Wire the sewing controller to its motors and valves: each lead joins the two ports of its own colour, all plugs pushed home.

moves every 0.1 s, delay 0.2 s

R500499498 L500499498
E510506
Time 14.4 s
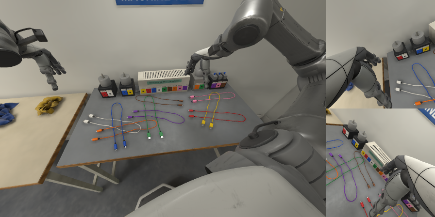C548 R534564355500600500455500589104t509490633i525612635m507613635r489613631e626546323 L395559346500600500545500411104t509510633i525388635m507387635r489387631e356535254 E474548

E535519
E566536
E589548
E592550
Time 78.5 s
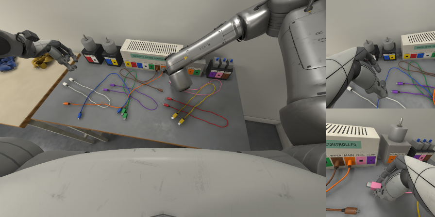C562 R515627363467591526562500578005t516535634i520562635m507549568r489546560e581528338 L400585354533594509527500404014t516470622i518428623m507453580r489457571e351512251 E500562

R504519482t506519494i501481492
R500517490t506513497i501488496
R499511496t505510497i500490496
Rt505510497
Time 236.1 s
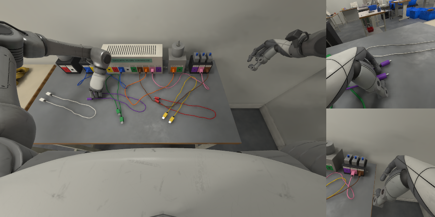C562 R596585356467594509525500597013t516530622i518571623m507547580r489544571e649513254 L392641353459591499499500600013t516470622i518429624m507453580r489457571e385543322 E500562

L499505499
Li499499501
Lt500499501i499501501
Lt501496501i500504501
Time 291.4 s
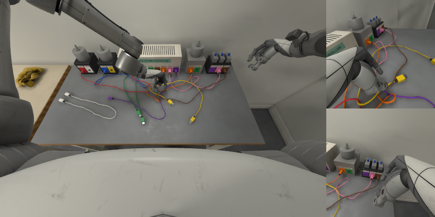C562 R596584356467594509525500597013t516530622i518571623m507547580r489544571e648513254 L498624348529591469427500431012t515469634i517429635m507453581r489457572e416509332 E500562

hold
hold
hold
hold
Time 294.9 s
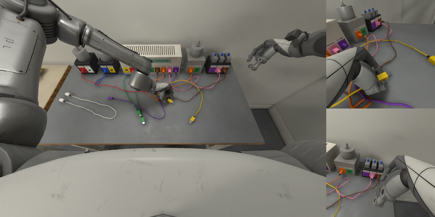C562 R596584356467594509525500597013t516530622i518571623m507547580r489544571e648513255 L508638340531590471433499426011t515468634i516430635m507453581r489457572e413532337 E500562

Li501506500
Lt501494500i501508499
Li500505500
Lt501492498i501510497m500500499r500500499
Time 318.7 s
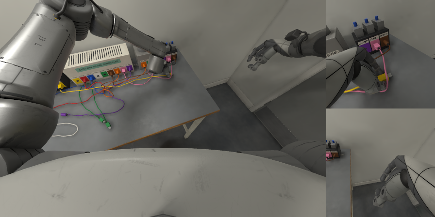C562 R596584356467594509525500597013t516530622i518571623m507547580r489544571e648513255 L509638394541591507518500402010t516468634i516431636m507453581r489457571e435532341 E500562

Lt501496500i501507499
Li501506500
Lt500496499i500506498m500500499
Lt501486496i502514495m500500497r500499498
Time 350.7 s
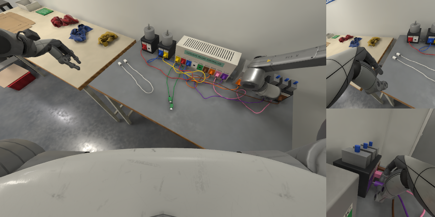C562 R648632346541588524584474452001t518539622i520564624m507549567r489547560e634529303 L401584354533594509526500404011t515469635i517430636m507453581r489457572e350512252 E500562

hold
R502501499
R503502499
R503502499
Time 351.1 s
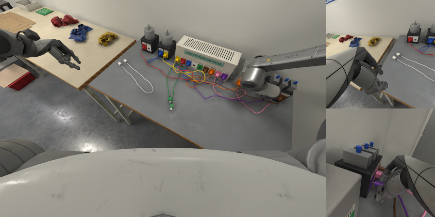C562 R648632347541588524584474452001t518539622i520564624m507549567r489547560e633529304 L401584354533594509526500404011t515469635i517430636m507453581r489457572e350512252 E500562

R502501500t502510496i501489494m500499501
R501500501t503513495i502487493
R501499501t503515494i502485492
R501499501t503517493i503483491
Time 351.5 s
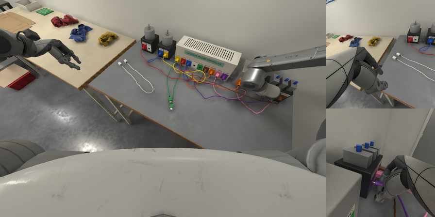C562 R649633347542588524584474452001t518539622i519563623m507549567r489547560e634529304 L401584354533594509526500404011t515469635i517430636m507453581r489457572e350512252 E500562

Rt503519492i503481490
Rt503522491i504480489
Rt504522491
Rt504521491
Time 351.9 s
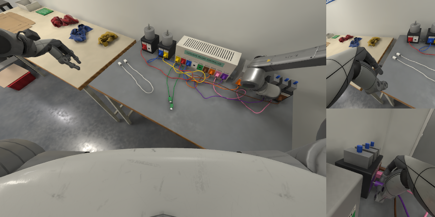C562 R649632347542588524584474452000t518539621i520563623m507548568r489547560e634529304 L401584354533594509526500404011t515469635i517430636m507453581r489457572e350512252 E500562

hold
R502499501
R502499502
R502500502
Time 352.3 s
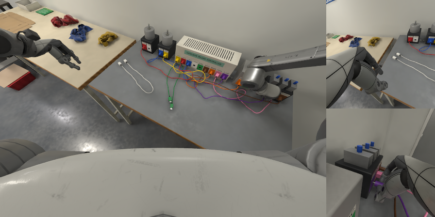C562 R649632347542588524584474452000t518539622i519563623m507548568r489547560e634529304 L401584354533594509526500404011t515469635i517430636m507453581r489457572e350512252 E500562

hold
hold
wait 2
R502500502t505528486i506474483
R503499503t505530484i506473481
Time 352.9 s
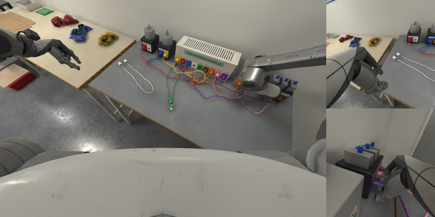C562 R649632348542588524584474452000t518539622i519563623m507548568r489547560e634529304 L401584354533594509526500404011t515469635i517430636m507453581r489457572e350512252 E500562

R504499505t505531484i506472481
R504499506t505531483
R505499507t505531484
R506500508t505531484
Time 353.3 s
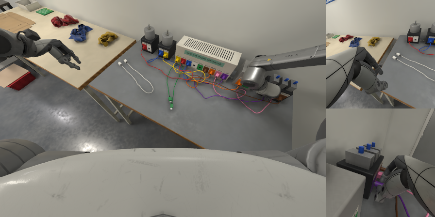C562 R650632349541588524584474452000t518539622i519562622m507548568r489547560e634529304 L401584354533594509526500404011t515469635i517430636m507453581r489457572e350512252 E500562

R505500507t505532484
R506500506t504531484
R507502506t504531484
R508503505t504531484
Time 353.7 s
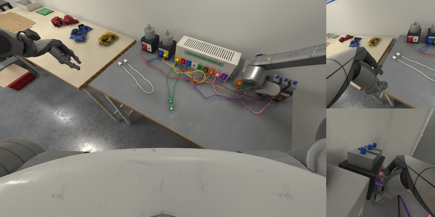C562 R650632350542588524584474452000t518539622i519562622m507548568r489547560e634530305 L401584354533594509527500404011t515469635i517430636m507453581r489457572e351512253 E500562

R507504504t504532484
R505502502t504532484
R502501500t504532485
R501500499t504532484
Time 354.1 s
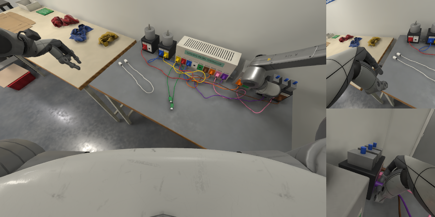C562 R651632350542588524584474452000t518538621i519561622m507548568r489547560e634530305 L402584354533594509527500404011t515469635i517430636m507453581r489457572e351512253 E500562

R500499499t504531484
Rt504531484
Rt504531484
Rt504531484
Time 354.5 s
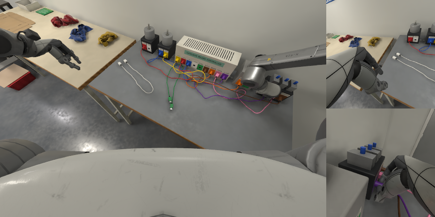C562 R650632349542588524584474452000t518539621i519562622m507548568r489547560e633530304 L401584354533594509526500404011t515469635i517430636m507453581r489457572e350512252 E500562

Rt504531484
Rt503524489i505478487
Rt501509497i502492496
Rt500499500i500500501
Ri500501500
hold
Rt500500499i500501499
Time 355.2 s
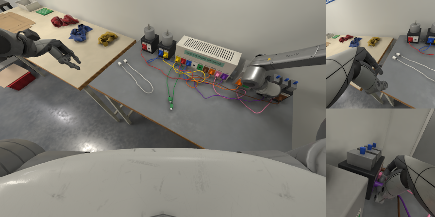C562 R650632349542588524584474452003t517537622i519563623m507548568r489547560e633529304 L401584354533594509526500404011t515469635i517430636m507453581r489457572e350512252 E500562

Rt500498500i500502500
Rt499494500i499507500m500499504r500498503
Rt499493500i499508500m500499507r500497507
Rt499495500i499506500m500498508r500497507
Rt500499501i500502501m500500507r500498507
Ri500500501m500500505
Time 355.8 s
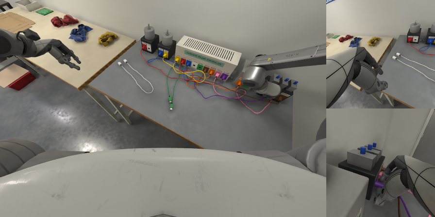C562 R650632349541588524584474452011t517531622i518569623m507547571r489545563e633529304 L401584354533594509526500404011t515469635i517430636m507453581r489457572e350512252 E500562

Rr500500503
Rm500500502
R500499499
R499497497
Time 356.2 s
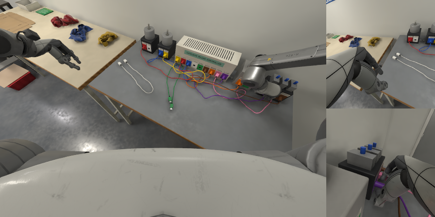C562 R650632349541588524584474452013t516530623i518571624m507547579r489543571e633529304 L401584354533594509526500404011t515469635i517430636m507453581r489457572e350512252 E500562

R497495495
R493491492
R490487489
R487483486
R486481484
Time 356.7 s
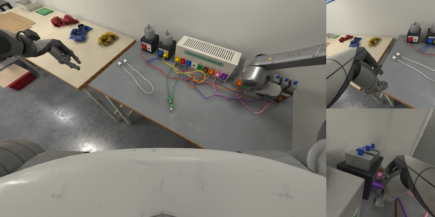C562 R648630347541588524584474452013t516530623i518572624m507547580r489544571e634528303 L401584354533594509526500404011t515469635i517430636m507453581r489457572e350512251 E500562

R487482485
R490486488
R494492493
hold
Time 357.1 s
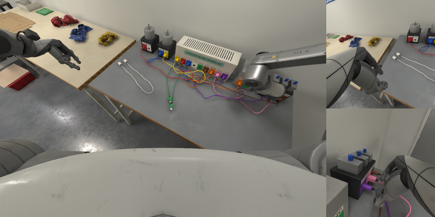C562 R643623342541588525584474452013t516530623i518571624m507547580r489544571e636523299 L401584354533594509526500404011t515469635i517430636m507453581r489457572e350512252 E500562

hold
hold
hold
R500499499t499497503i499505505
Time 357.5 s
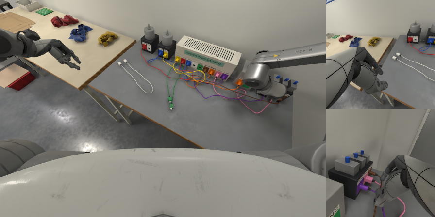C562 R641621340541588525584474452013t516530623i518571624m507547580r489544571e636522298 L401584354533594509526500404011t515469635i517430636m507453581r489457572e350512252 E500562

Rt497486509i498517511
Rt494471512i498531511
Rt494467507i500533505
Rt496473501
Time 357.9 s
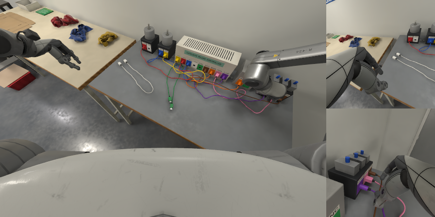C562 R641621340541588524584474452026t514523629i516583632m507547580r489544571e636522298 L401584354533594509526500404011t515469635i517430636m507453581r489457572e350512252 E500562

Ri501510498
Rt499493499i500503499
hold
hold
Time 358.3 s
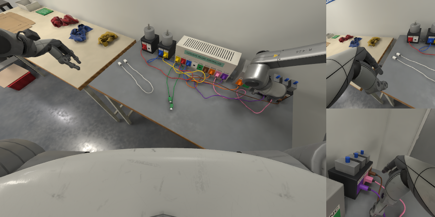C562 R641621340541588524584474452071t509491633i517611634m507547580r489544571e636522298 L401584354533594509526500404011t515469635i517430636m507453581r489457572e350512252 E500562

R483496501t501504501i500493502e491498512
R464493504t501508501i499489502e484498522
R449491507t502511501i500487501e478501530
R441491508t502511500i500489500e472503535
R436491508500499500500t501510500i500491500
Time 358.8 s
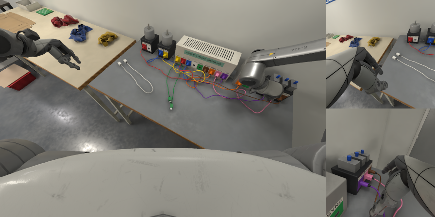C562 R634620341541588525584474452066t509494634i516606636m507547580r489544571e632522302 L401584354533594509527500404011t515469635i517430636m507453581r489457572e350512252 E500562

R434490508500497501500t502509500i500491500e462502537
R435491508500490501500t502510500i500490500e454493537
R438492507500483501500t502510500i500490500e455490532
R441493506500477502500t502510500i500490500e460492525
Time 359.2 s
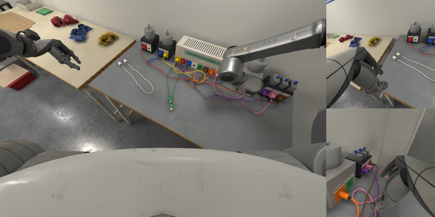C562 R609616344541588526585474453047t511507634i516592636m507547580r489544571e620523316 L401584354533594509527500404011t515469635i517430636m507453581r489457572e350512251 E500562

R444494505500473503500t502509500i500490500
R449495505500470503500t501508500i500489500
R454496505500469503500t501507500i500493500
R459497505500468503500t501508500i500494499
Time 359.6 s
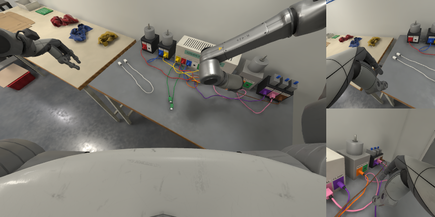C562 R583613348530588537595476481029t513519634i516580636m507547580r489544571e603519327 L401584354533594509526500404011t515469635i517430636m507453581r489457572e351512251 E500562

R462498504500466503500t500503499i501493498
R467498504500465503500t501517496i503479494m500500498r500500498
R470498503499465503500t500501500i499500500m499500500r500500501
R474498503499466503500t500501501i499506502r500500501
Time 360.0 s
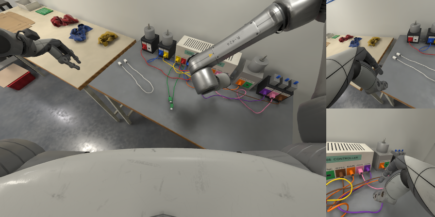C562 R564612350507589545594479527016t515527634i517571635m507547580r489544571e594515331 L401584354533594509526500404011t515469635i517430636m507453581r489457572e351512251 E500562

R476499504498466503500
R478499504498465503500
R480500503498465503500
R482500503498465502500e539496476
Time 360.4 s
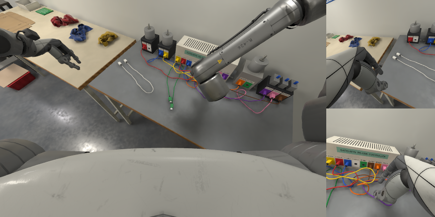C562 R550612352482590540570483569012t515530634i517570635m506547580r489544571e595509328 L401584354533594509526500404011t515469635i517430636m507453581r489457572e350512251 E500562

R483500503497465502500e550506470
R486500504497464502500e549511468
R487500504498465502500e540510473
R487500504498465501500e528508480
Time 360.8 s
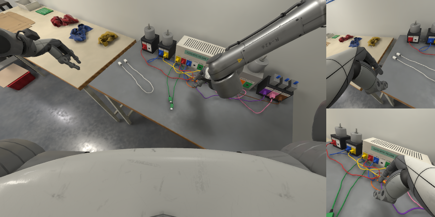C562 R540612353464591522528488595012t515530634i517571636m506547580r489544571e609507319 L401584354533594509526500404011t515469635i517430636m507453581r489457572e351512251 E500562

R486501504497464501500e511503491
R487501504497465501500e494494502
R487501504497465501500e475484514
R487501504498465500500e456479524
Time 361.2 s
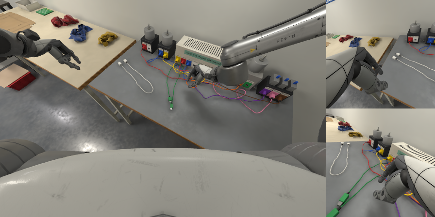C562 R533613353459591498478492597012t515530634i517571636m506547580r489544571e619510312 L401584354533594509526500404011t515469635i517430636m507453581r489457572e350512252 E500562

R487501504498465500500
R488501503498465499500
R489503501498465498500
R489505500498466498500e447501524
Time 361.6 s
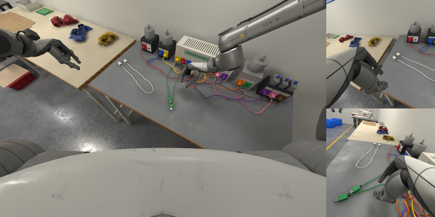C562 R528614353466591476433495574012t515530634i517571636m506547580r489544571e604502320 L401584354533594509527500404011t515469635i517430636m507453581r489457572e350512251 E500562

R488506499498467498500e447507523
R487508499499474498500
R488511499500484499500
R493508499500492500500
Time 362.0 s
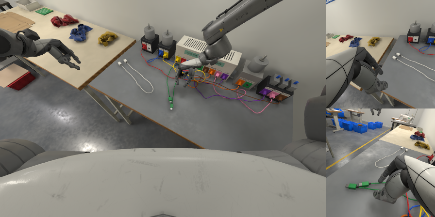C562 R523616353485591461406499533012t515530634i517571636m506547580r489544571e583501329 L401584354533594509527500404011t515469635i517430636m507453581r489457572e350512251 E500562

hold
hold
hold
R500499499 B499501500
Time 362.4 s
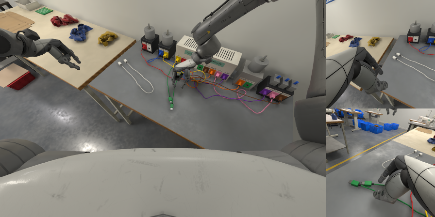C562 R520620353493591458402500517012t515530634i517571636m506547580r489544571e576504332 L402584353533594509526500404011t515469635i517430636m507453581r489457572e351512251 E500562

R500499499 B492505500
B482513499
B475518498
B476517498
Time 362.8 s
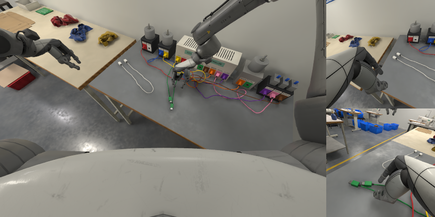C562 R520620352492591458402500518012t515530634i517571636m506547580r489544571e576504332 L401584353533594509526500404011t515469635i517430636m507453581r489457572e350512250 E500562

B486510500
hold
hold
hold
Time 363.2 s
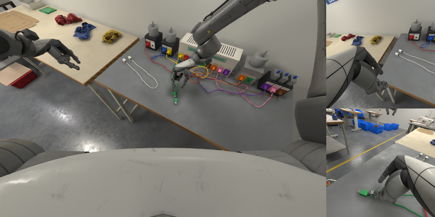C562 R521619353493591459402500518012t515530634i517571636m506547580r489544571e578504335 L402584354533594510527501404011t515469635i517430636m507453581r489457572e352513253 E500562

hold
hold
hold
hold
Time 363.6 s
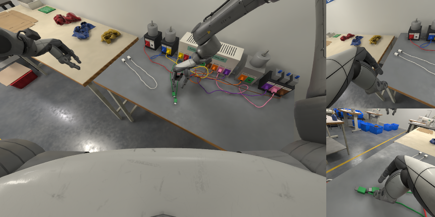C562 R520620352492590458402500518012t515530634i517571636m506547580r489544571e576504331 L401584353533594509526500404011t515469635i517430636m507453581r489457572e350512250 E500562

hold
hold
hold
R498508485500499500500e492503503
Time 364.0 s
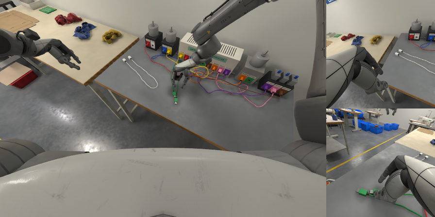C562 R520620353492591458402500518012t515530634i517571636m506547580r489544571e576504333 L402584354533594509526500404011t515469635i517430636m507453581r489457572e351512252 E500562

R496518474500498500500e490508505
R497527473500497500500e493515507
R499529479
R499528485
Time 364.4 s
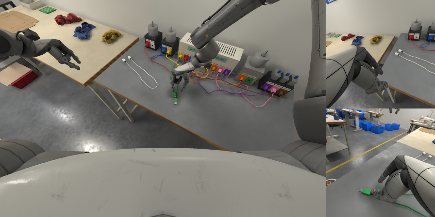C562 R519623348493591458401500516012t515530634i517571636m506547580r489544571e574505334 L401584353533594509526500404011t515469635i517430636m507453581r489457572e350512251 E500562

R500524491
R500518495
R501513497
R501507499
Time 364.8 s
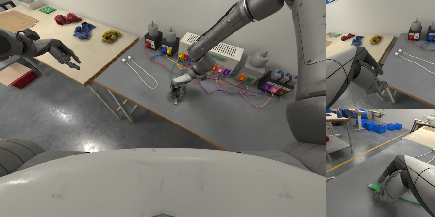C562 R518635341494590458401500515012t515530634i517571636m506547580r489544571e574514336 L401584354533594509526500404011t515469635i517430636m507453581r489457572e350512251 E500562

hold
hold
hold
Rt500501501i499498500
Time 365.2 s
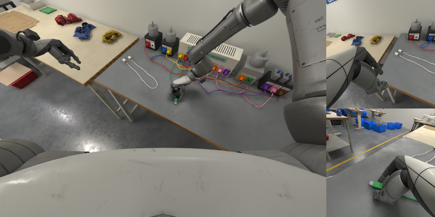C562 R519637342494591458401500515012t515531634i517571636m506547580r489544571e574516338 L401584354533594509526500404011t515469635i517430636m507453581r489457572e350512252 E500562

Rt501504501i500495500
Ri500494500
Rt501505500i501494500
Rt501506500i500494500
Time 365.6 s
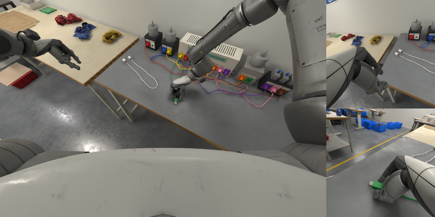C562 R519637342494591458401501515010t515531635i517568636m506547580r489544571e573516338 L401584354533594509526500404011t515469635i517430636m507453581r489457572e351512252 E500562

Rt501507500i500494500
Rt501506498i501495498
Rt501514495i502487495m500500498r500500498
Rt503523492i504480491m501500496r500500497
